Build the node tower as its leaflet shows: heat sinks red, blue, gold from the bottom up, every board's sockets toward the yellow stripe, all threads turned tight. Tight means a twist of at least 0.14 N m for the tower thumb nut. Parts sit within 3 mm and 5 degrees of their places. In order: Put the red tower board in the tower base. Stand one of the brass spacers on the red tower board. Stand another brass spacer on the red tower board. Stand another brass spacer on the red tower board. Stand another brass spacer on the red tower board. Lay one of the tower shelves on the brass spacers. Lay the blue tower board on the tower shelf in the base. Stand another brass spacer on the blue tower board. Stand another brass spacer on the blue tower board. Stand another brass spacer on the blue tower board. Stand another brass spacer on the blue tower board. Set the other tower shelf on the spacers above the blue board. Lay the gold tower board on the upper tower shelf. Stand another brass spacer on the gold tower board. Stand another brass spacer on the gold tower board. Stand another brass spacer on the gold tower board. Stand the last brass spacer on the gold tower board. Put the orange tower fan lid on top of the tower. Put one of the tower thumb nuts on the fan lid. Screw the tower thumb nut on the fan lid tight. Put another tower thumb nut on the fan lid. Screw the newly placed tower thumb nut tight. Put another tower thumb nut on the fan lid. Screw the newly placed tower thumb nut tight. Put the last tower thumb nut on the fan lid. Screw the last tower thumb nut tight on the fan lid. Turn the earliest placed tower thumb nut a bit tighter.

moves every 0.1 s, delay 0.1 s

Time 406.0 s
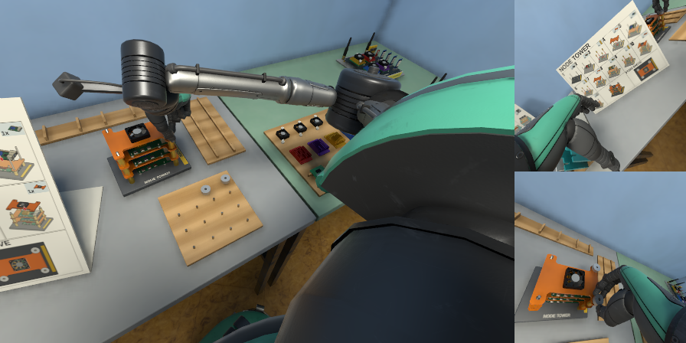C551 R460591345500600501489499599010t506534622i524558624m506561625r490540558l479540553e548556337 L376566221500600500530500405096t515512623i521394624m504394625r487393622l472396602e428510128 E454546

Rt518519494i498494498m499491496r500501499l500501499
Rt516519494
Rt509519493i498495498r499501499
Rt507515495i499496499m500492497
R500498500t503506499i500498500m500497499r500501500
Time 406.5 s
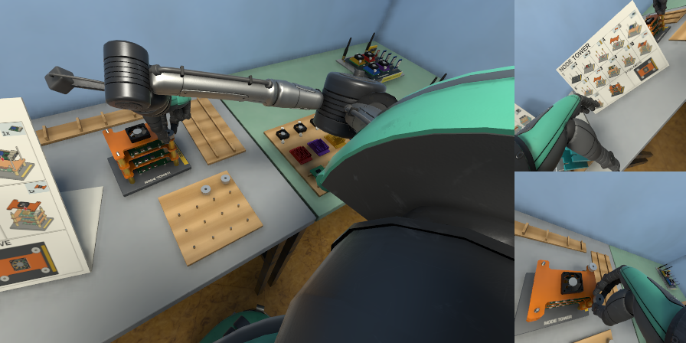C551 R460591345500600502500498600012t514533624i524558624m505562625r490542557l478541551e543557336 L376566221500600500530500405096t515512623i521394624m504394625r487393622l472396602e428510128 E454546

R502497500500499500500t500499500i501500500m500501500r501499500
R502496501500488500500t500499500i500501500
R502495501500474499500t500498500i499502500m500501500
R502494500500464500500t500498500i499502500m500502500
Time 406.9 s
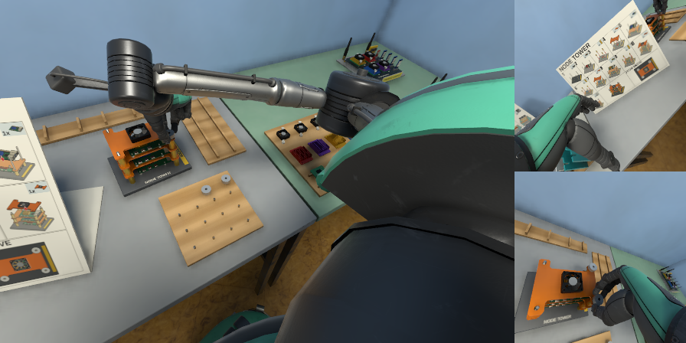C551 R461590345500600502493498600015t514531624i525559625m505563625r491541557l478542551e546556336 L376566221501600500530500404096t515512623i521394624m504394625r487393622l472396602e428510128 E454546

R502495500500458500500t500495500i500505500m500505500r500500501l500499501
R501498500500455500500t501495500i500507500m501505500r500498503l501498503
R501499500499454500500r499499505l501498505
R501501500499454500500l500500504
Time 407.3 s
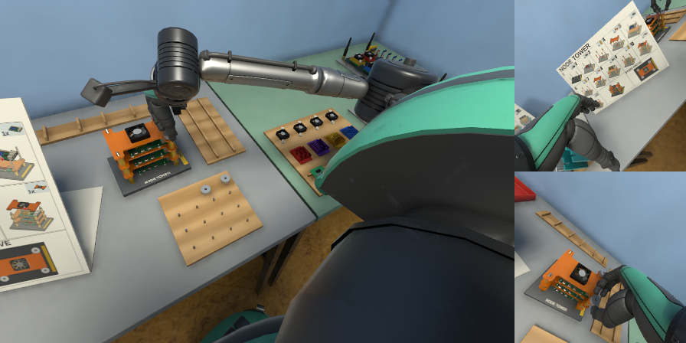C551 R461588345500600502439499579025t514526624i524565625m505567625r491540558l478540552e561550336 L376566221500600500530500404096t515512623i521394624m504394625r487393622l472396602e428510128 E454546

R500502501500454501500i500502500r500500503l500500502
R500503501500458501500r500500502l500500502
R500503501499465501500r500500502
R500502500499478501500r500500502l500500502e500496501
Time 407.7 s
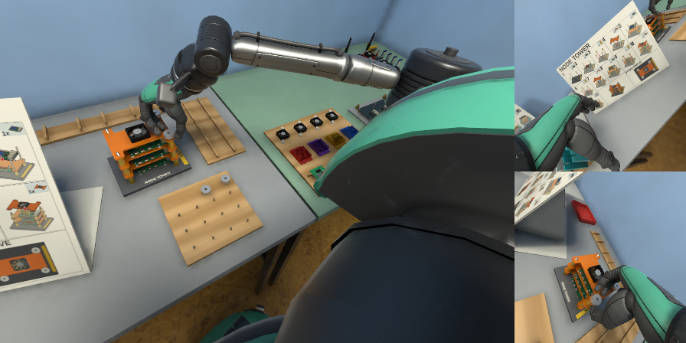C551 R461589345499600501404499526029t515525624i524568625m506569625r490540562l478540556e570544334 L376566221500600500530500404096t515512623i521394624m504394625r487393622l472396602e428510128 E454546

Rr500500502l500500502
Rr500500502
hold
Rt500502500i500499500m500498500r500501501
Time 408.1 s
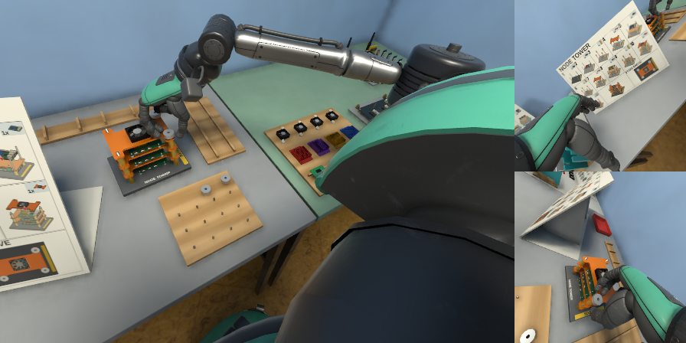C551 R461590345498600500400498507029t515525624i524569625m506569625r490540565l478539559e570543334 L376566221500600500530500404096t515512623i521394624m504394625r487393622l472396602e428510128 E454546

Rt500507500i500494500m500492500
Rt500508500i500492500
R500501500t501508499i499497500m500497499r500500499
Rt502519494i499492498m500492496r500500497l501500498
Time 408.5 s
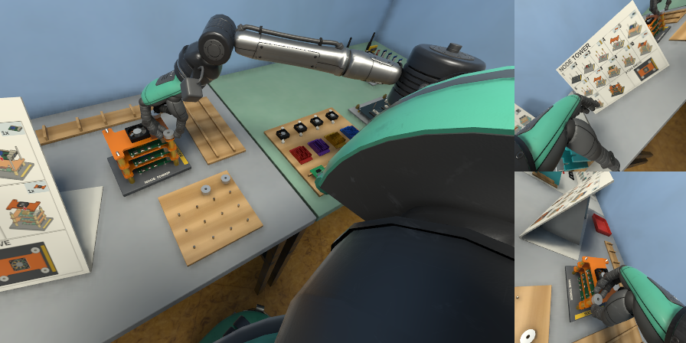C551 R461590345498600500400498507017t515531624i524563625m506562626r490540566l478539559e570543334 L376566221500600500530500404096t515512623i521394624m504394625r487393622l472396602e428510128 E454546

R500502500500501500500t503528488i498488495m500487493
R500502500500502500500t503528488i498487495m499487494r500500497l501500497
R499501499500510500500t504529487i498486495m499487494r500500497
R499501499500520500500m499486494r500500497l500500498
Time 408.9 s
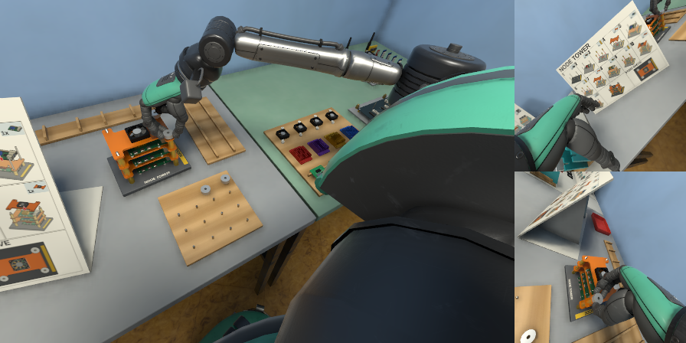C551 R461590345498600500401498510013t514534623i523562624m506561624r490540562l479540557e570543334 L376566221500600500530500405096t515512623i521394624m504394625r487393622l472396602e428510128 E454546

R499501499500529500500r500500497l500500498
R498501499500535500500i498488496r500500497l500501498
R498501499500538500500t509526489i497490496m500486494l500501498
R498501500500538500500t512525490i498492497m500487494r500501498l500501498
